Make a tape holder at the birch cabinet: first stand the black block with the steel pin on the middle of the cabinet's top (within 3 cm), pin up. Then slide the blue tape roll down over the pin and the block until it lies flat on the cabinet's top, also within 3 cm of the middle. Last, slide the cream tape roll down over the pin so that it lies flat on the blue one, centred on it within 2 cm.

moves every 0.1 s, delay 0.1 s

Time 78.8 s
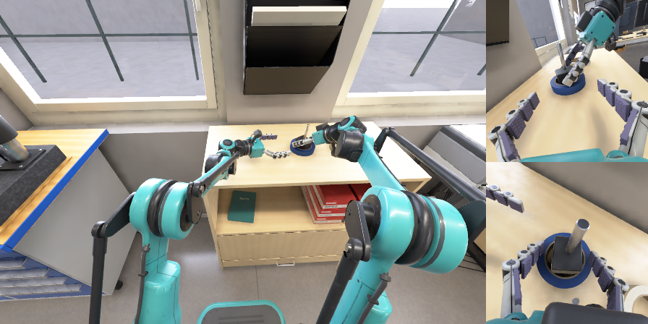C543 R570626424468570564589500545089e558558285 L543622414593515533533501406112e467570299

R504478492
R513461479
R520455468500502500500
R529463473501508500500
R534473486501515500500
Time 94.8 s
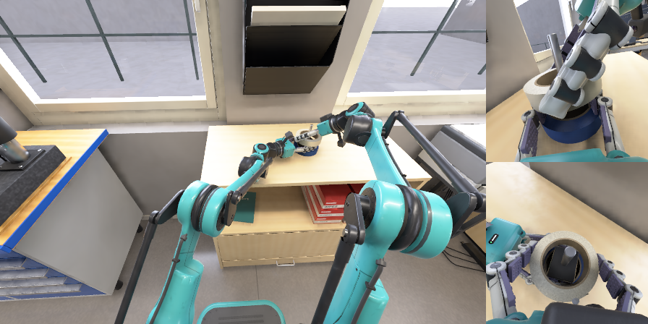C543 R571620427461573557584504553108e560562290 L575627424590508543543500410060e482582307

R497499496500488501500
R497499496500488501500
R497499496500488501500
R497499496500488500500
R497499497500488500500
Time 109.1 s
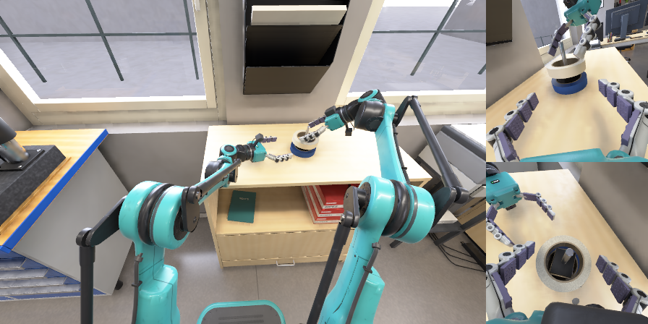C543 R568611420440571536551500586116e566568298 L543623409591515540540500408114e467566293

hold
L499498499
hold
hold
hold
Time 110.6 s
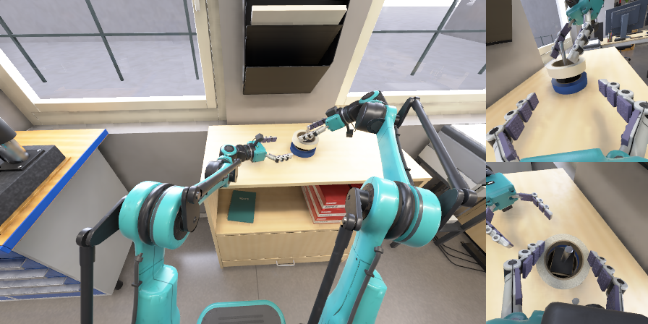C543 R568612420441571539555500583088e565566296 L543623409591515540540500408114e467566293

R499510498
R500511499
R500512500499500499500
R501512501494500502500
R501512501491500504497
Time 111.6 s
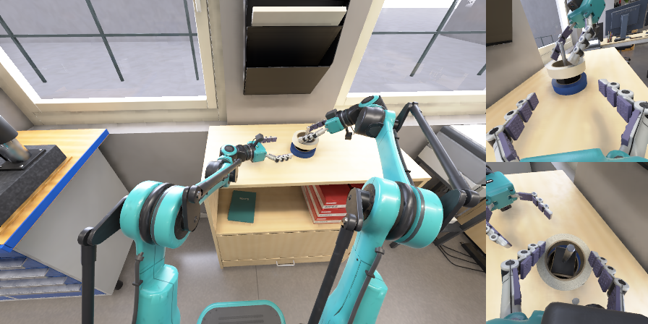C543 R568613421441569542556498583090e565566296 L544623410591515540540500408114e467566294

R502513502497499499500
R503513504491499503500
R503512503489499504500
R502512502494500501500
R500513500501500497500
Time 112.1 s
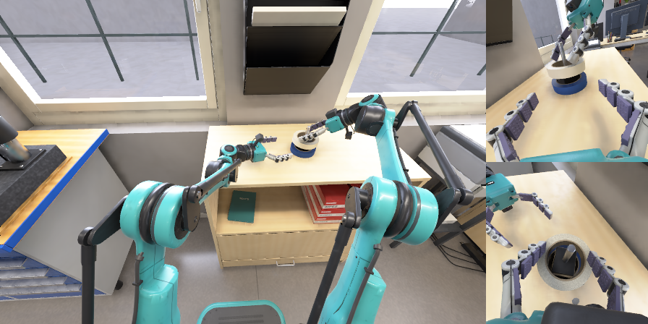C543 R569613421439569538555503583089e566568298 L544623410591515540540500408114e467567294

R499512498507500493500
R499512498509500491500
R501512500503500494500
R503513503496500499500
R504512505490500504500
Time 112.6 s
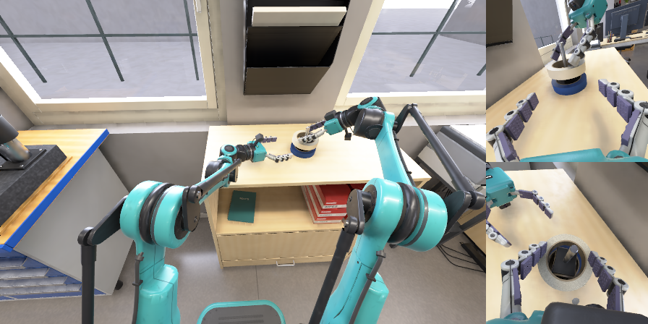C543 R568613420441569542555497583089e565565295 L544622410591515540540500408114e468567295

R504512504489500505500
R502512501494500501500
R500513499501500496500
R499513497507500492500
R500512498508501492500
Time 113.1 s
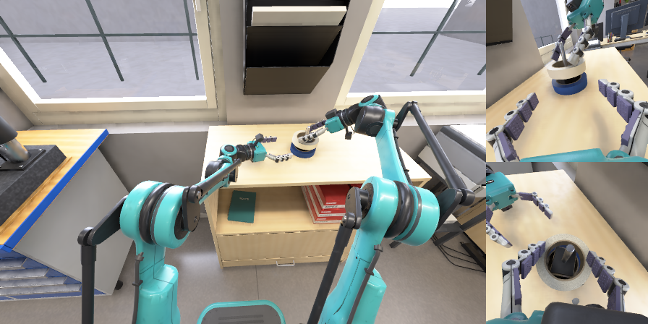C543 R568613421440569540555500583089e566567298 L544623410591515540540500408114e467566294

R502512501503500495500
R503512503496500499500
R504512504494500500500
hold
R502512501498500499500
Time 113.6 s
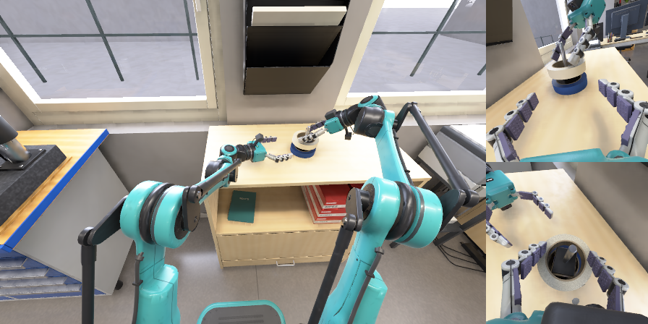C543 R568613421440570540555499583089e565566296 L544623410591515540540500408114e467567294

hold
hold
hold
R502512501498500498500
hold
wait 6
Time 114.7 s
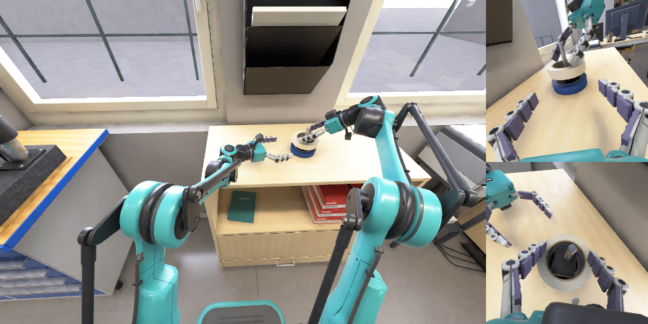C543 R568614421440569540555500583089e566566297 L544623410591515540540500408114e467566294

hold
hold
hold
hold
hold
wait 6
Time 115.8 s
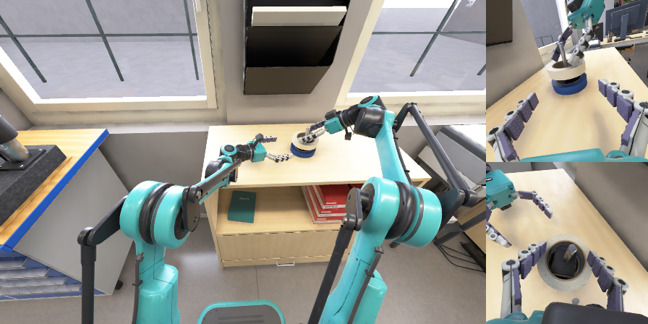C543 R568614421440569540555500583089e566567297 L544623410591515540540500408114e467566294

hold
hold
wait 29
R504511501493500502500
R505512502489500505500
R505513501493500502500
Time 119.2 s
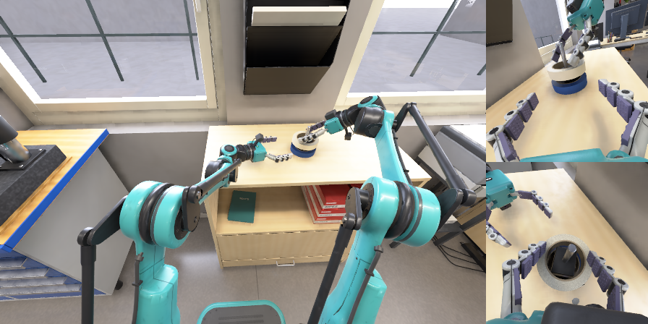C543 R569614421439569539555502583089e566567297 L544622410591515540540500408114e468566294

R503513499501500496500
R501514496509500491500
R501513496511501490500
R503513499504501494500
R506514503494500500500
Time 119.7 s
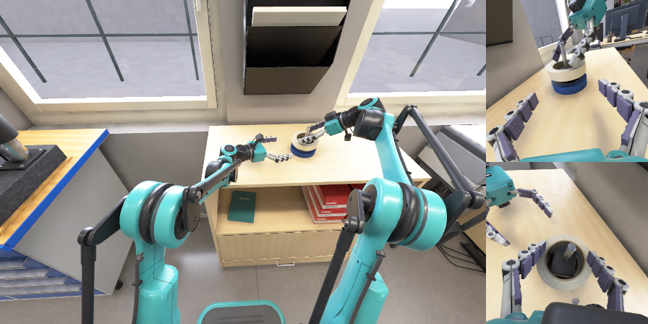C543 R568614420442568544555494583089e565565295 L544622410591515540540500408114e468566295

R507514505486500505500
R507514505486499506500
R504514501493500501500
R502514498502500495500
R501514496509501490500
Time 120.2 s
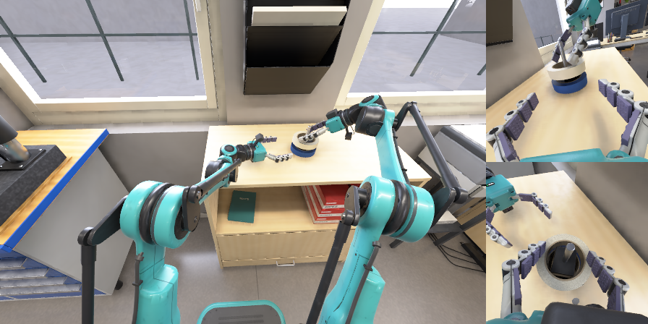C543 R569614421438569537555504584089e568569300 L544623410591515540540500408114e468566294

R501513496511501489500
R503513500504500493500
R505514503495500500500
R507514505487500505500
R506514504486499506500
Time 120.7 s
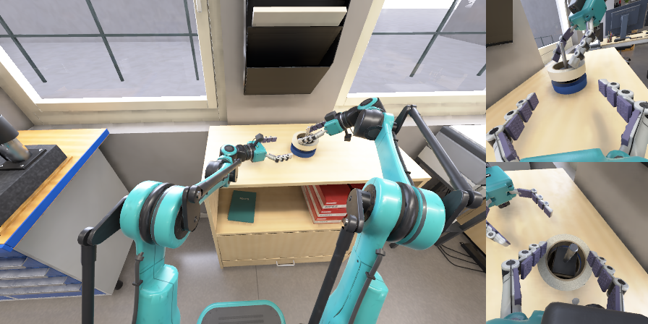C543 R569614421440569541556500583089e566566296 L544622410591515540540500408114e468567295

R504514501493500501500
R502514498502500495500
R501514497510501490500
R501513497511501489500
R503513500504500493500
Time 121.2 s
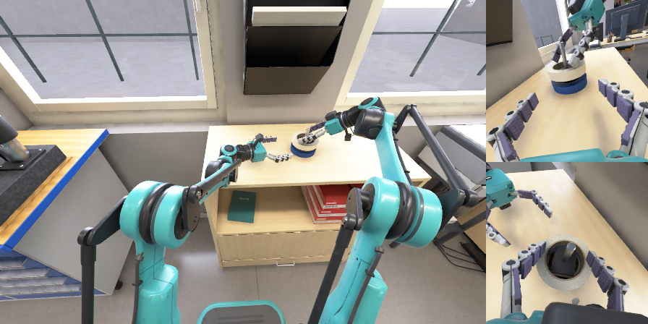C543 R569615421440569542555498583089e566567297 L544622410591515540540500408114e468566295

R505514503495500499500
R506514504493500501500
hold
hold
hold
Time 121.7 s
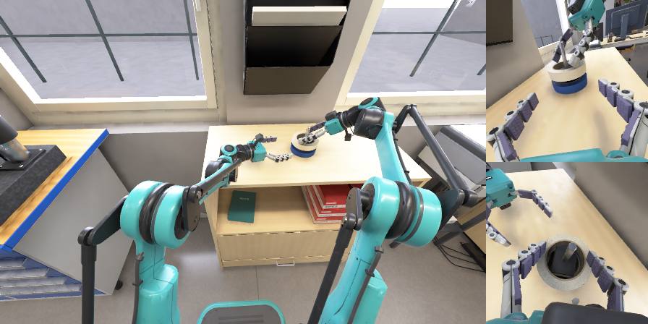C543 R569615421440569540555500583089e566567297 L544623410591515540540500408114e468567294

hold
hold
hold
hold
hold
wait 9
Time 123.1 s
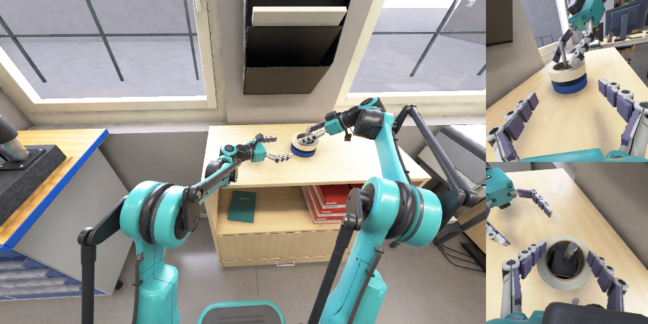C543 R569615421440569540555500583089e566567297 L544622410591515540540500408114e468566294

hold
hold
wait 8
R504512501492500502500
R504513502488500505500
R504514501493500502500
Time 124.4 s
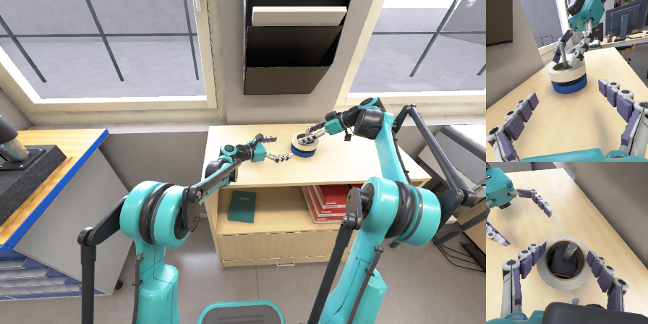C543 R569615421439569539555502583089e566567298 L544622410591515540540500408114e468566294

R502514499501500496500
R501515497509500490500
R501514497510501489500
R503514500504500493500
R505515503494500500500
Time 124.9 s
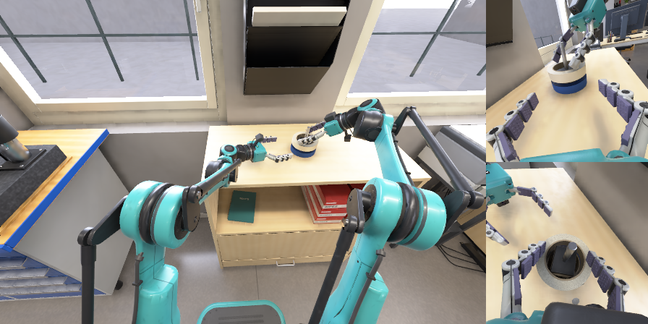C543 R568615421442569544555494583089e565565296 L544622410591515540540500408114e468566295

R506515505487500505500
R506514504486499506500
R504514501493500501500
R502515498502500495500
R501515496509501490500
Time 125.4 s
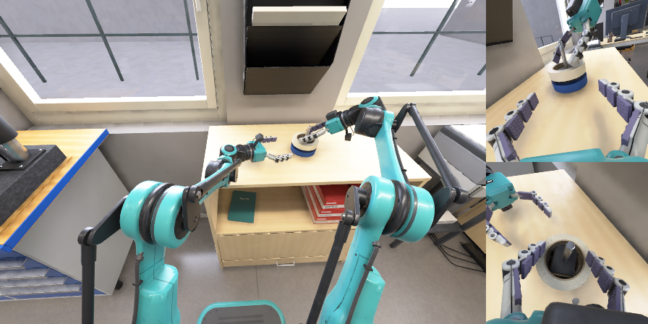C543 R569615422438569537554504584089e568569300 L544623410591515540540500408114e467567294

R501514497511501489500
R503514500504500493500
R505515503495500500500
R506515505487500505500
R506515505486499506500
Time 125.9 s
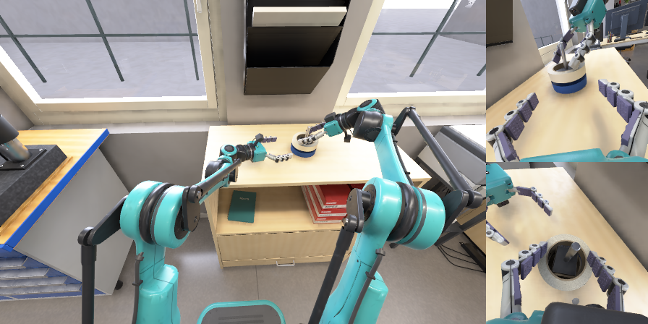C543 R569616421439569540555500583089e566567298 L544623410591515540540500408114e468567295

R504515502492500501500
R502515499501500495500
R501515496509501490500
R501514496511501489500
R503514499505500493500
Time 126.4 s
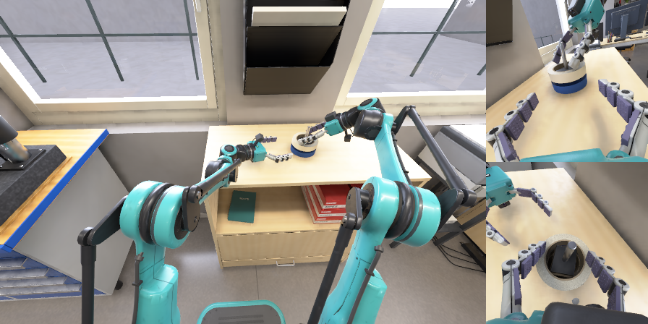C543 R569616421440569541555498583089e566567298 L544622410591515540540500408114e468566294

R505515503495500499500
R506516505487500505500
R506515505485499506500
R504515502493500501500
R502515499502500495500
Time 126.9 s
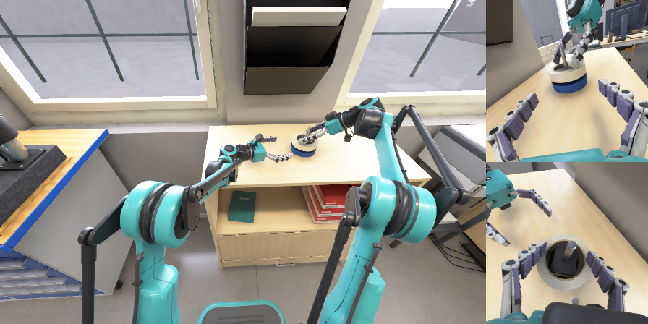C543 R569616422438569537555505583089e567569299 L544623410591515540540500408114e468567295

R500515496509501490500
R501515497511501489500
R503515500505500493500
R505515503495500499500
R506516505487499505500
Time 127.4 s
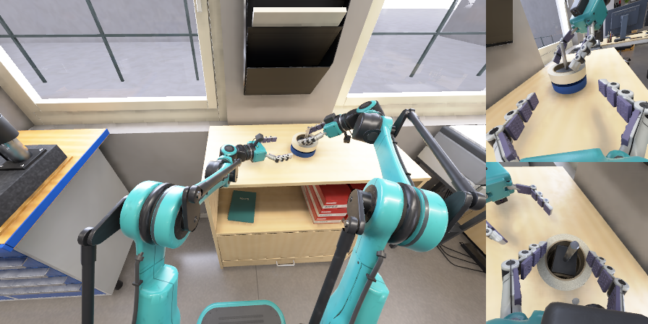C543 R569616421442569543556495583089e565565295 L544622410591515540540500408114e468567295

R506515505486499506500
R504515501493500501500
R502515498502500495507
R500515496508501491500
R501515497511501489500
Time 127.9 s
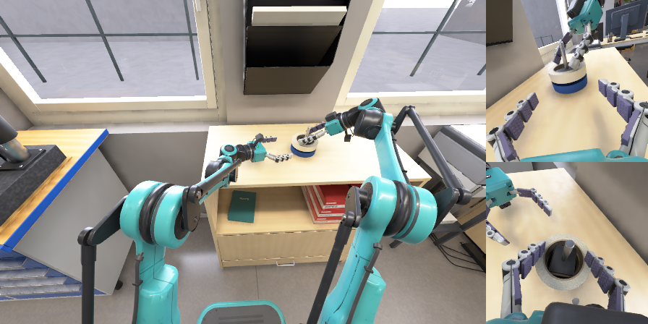C543 R569616421439569539555502584089e567568299 L544623410591515540540500408114e468567294

R502515500505500492500
R505515503497499498500
R506515505488499504500
R506515505487499506500
R504515502492500502500
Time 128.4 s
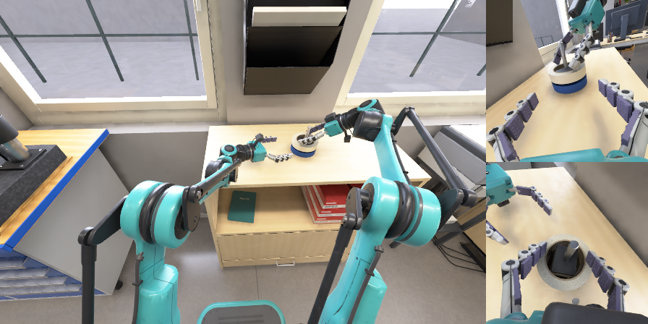C543 R569617421439569539555501584089e566567298 L544622410591515540540500408114e468567295

R502515499500501496500
R500515496507502491500
R501515496511501489500
R502515499505500493500
R505516503497499498500
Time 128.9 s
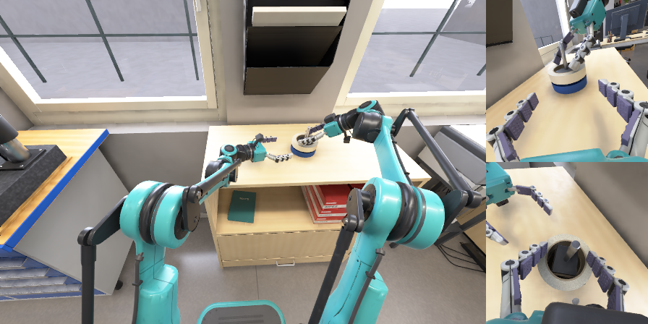C543 R568617421441569543556496583089e566566296 L544622410591515540540500408114e468566295

R506516505488499504500
R506516505486499506500
R504516502492500502500
R502516499500501497500
R501516497507502491500
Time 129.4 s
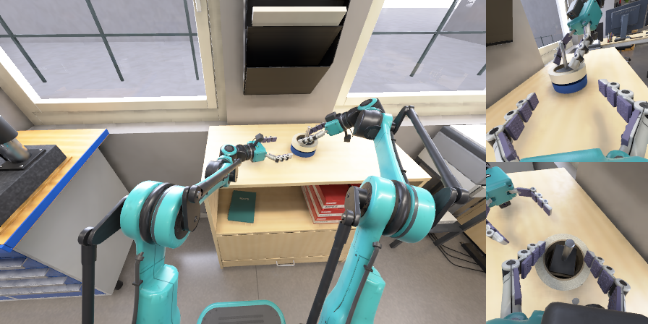C543 R569617421438569538554502584089e567568299 L544623410591515540540500408114e468567294

R501515497510501489506
R503516500505500492500
R505516503498499497500
R506516504495499500500
hold
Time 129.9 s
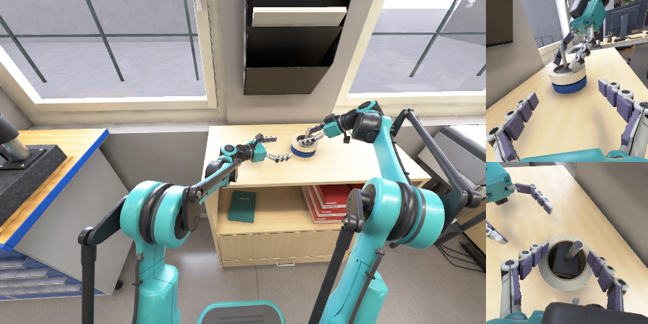C543 R569617421441569541556498583089e566566296 L544622410591515540540500408114e468567295

R504515502497500499500
hold
hold
hold
R504515501
hold
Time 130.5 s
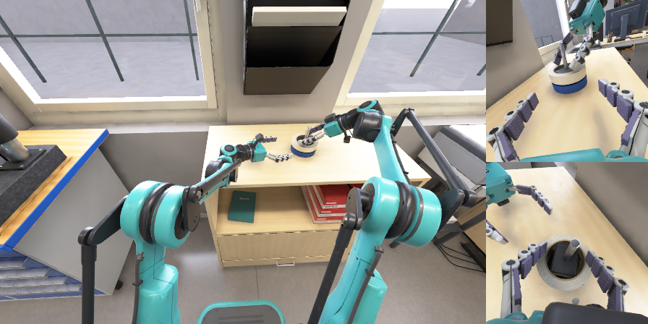C543 R569617421440569540555499584089e566567298 L544622410591515540540500408114e468567295

hold
R504514502492500502500
R504513503488500504500
R504513502492501501500
R502514499500501496500
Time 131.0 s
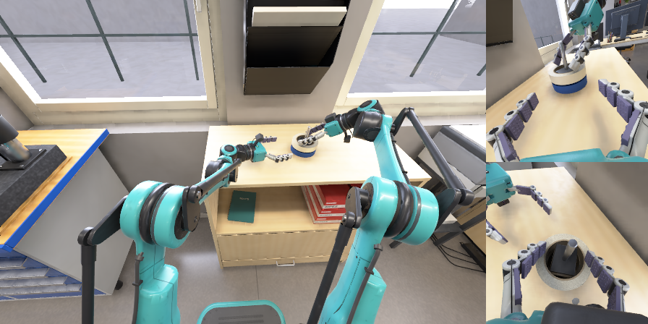C543 R569617422438569538554502584088e567568299 L544622410591515540540500408114e468566295

R501514497508501491500
R501514496510501490500
R502514499505500493500
R504514502497499498500
R506515505489499504500
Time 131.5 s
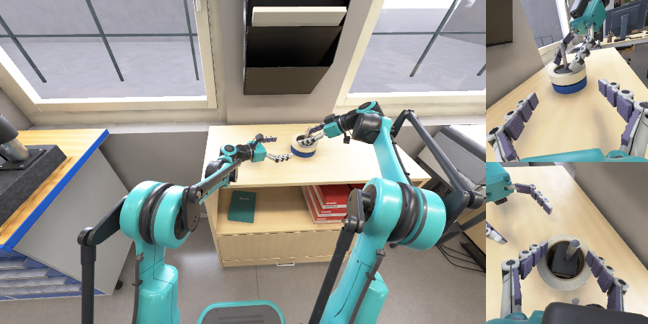C543 R569617421442569543556496583088e565565296 L544622410591515540540500408114e468566295

R506514505486499506500
R505514502492500502500
R502515499500501497500
R501515496508502491500
R501514496511501489500
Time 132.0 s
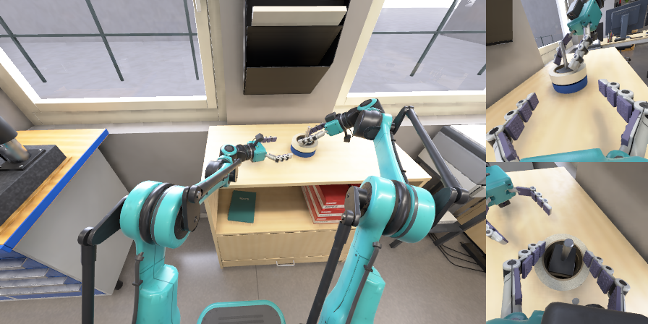C543 R569617422438569538554502584088e567569299 L544623410591515540540500408114e467566294

R503515499505500492500
R505515503496499498500
R506516505488499504500
R507515505487499506500
R505515502492500502500
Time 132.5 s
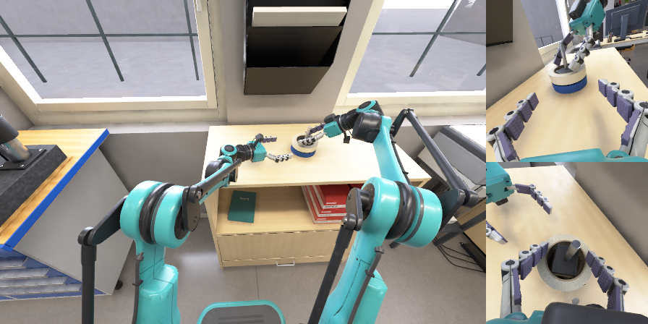C543 R569617421440569540555500583088e567567298 L544622410591515540540500408114e468567295

R502515499500501497500
R501515496507502491500
R501515496511502489500
R503515499505500492500
R505516503497499498500
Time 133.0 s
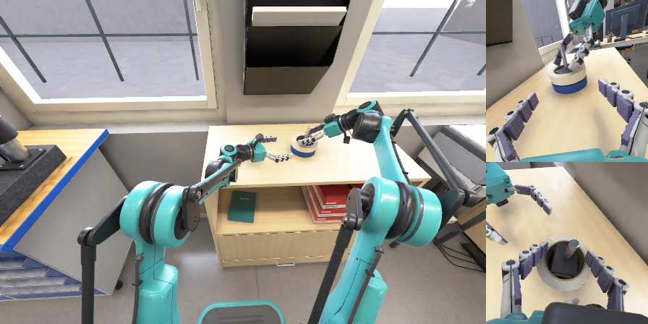C543 R569618421440569542556498583088e566566296 L544622410591515540540500408114e468566295

R507516505488499504500
R507516504486499506500
R505516502492500502500
R503516499500501496500
R501516496507502491500
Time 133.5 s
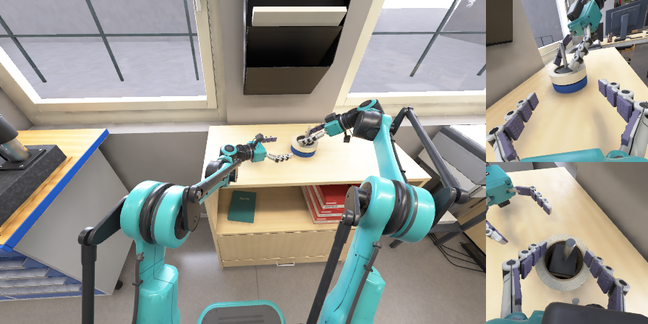C543 R569618422438569537554503584088e568569300 L544623410591515540540500408114e468567294

R501516496511502488500
R503516499505500492500
R506516503497499498500
R507516505488498504500
R507516505486499506500
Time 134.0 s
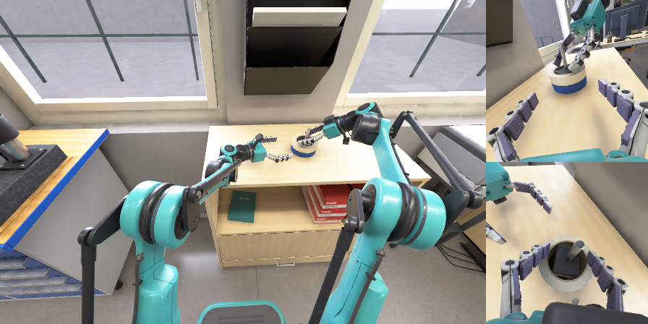C543 R569618421441569542556497583088e566566297 L544622410591515540540500408114e468567295

R505516502491500502500
R503516499500502497500
R502516496507502491500
R502516496511502489500
R503517499505500492500
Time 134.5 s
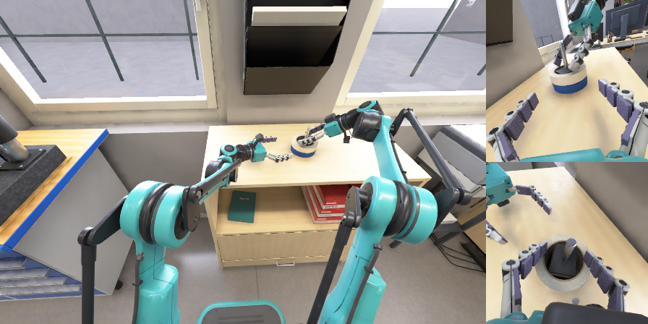C543 R569618421439568540555501583088e567567298 L544622410591515540540500408114e468566294

R506517502498499497500
R507517504494498499500
R507516504496499499500
R506516502
hold
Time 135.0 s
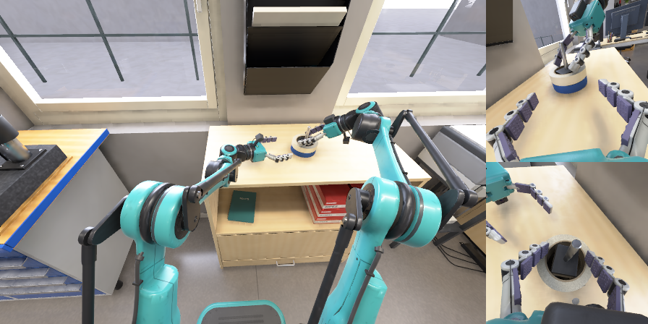C543 R569618421440569540555499584088e567567298 L544622410591515540540500408114e468567295

hold
R506515502491500502500
R506514503487500504500
R505514502492501501500
R503514499500502496500
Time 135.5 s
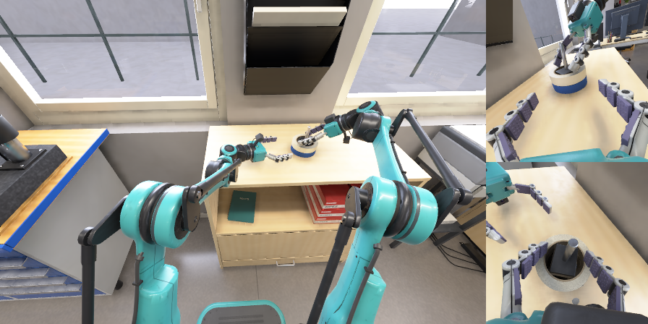C543 R569618422438569538554502584088e568569300 L544622410591515540540500408114e468567295

R502514495508502491500
R502513495511501489500
R504514498505500492500
R506514502496499498500
R507515504488498504500
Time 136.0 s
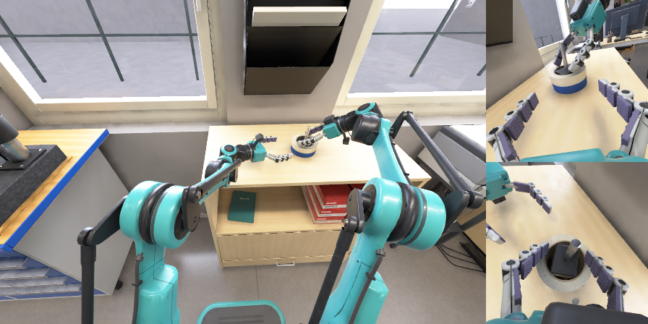C543 R568618421442569544556495583087e565565296 L544622410591515540540500408114e468566295

R508514504487498506500
R506514501492500502500
R503514498500502496500
R502514495508502491500
R502514495511502489500
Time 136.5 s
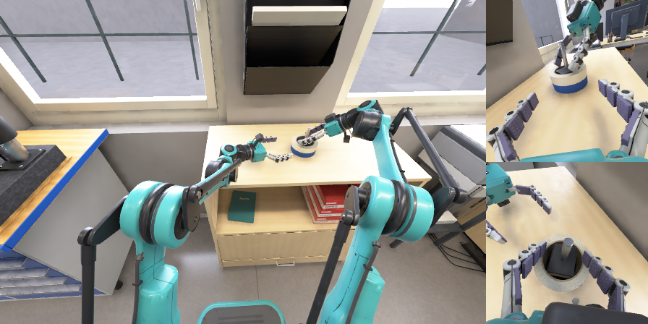C543 R569618422438569537554503584088e567569299 L544623410591515540540500408114e468566294

R504514499505500493500
R506515502497499497500
R507515504494498500500
hold
hold
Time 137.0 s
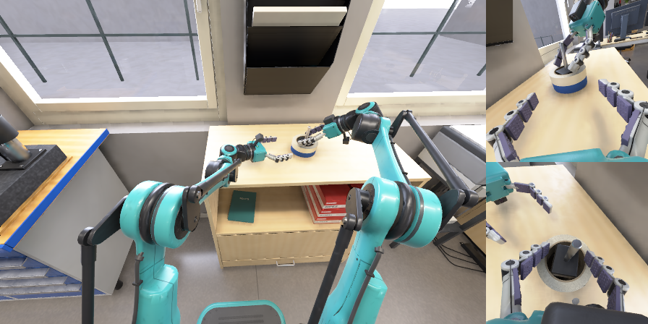C543 R569619421440569541555499583088e566567297 L544622410591515540540500408114e468567295

hold
hold
R505506499498501497510
R505500497498501497503
R505495497
